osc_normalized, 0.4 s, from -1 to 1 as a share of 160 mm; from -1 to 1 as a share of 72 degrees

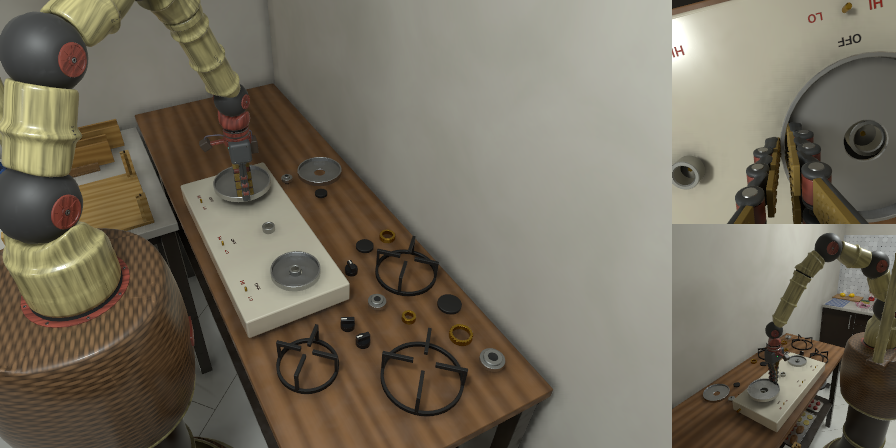R 378 429 123, 0 -1 -100, -2 100 -1, 6. Base. Camera 310 -748 1008, 20 73 -66, 96 -27 -1

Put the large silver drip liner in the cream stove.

[0.011, 0.035, -0.026, 0.004, 0.002, 0.000, 1.00, 0.000, 0.000, 0.000]
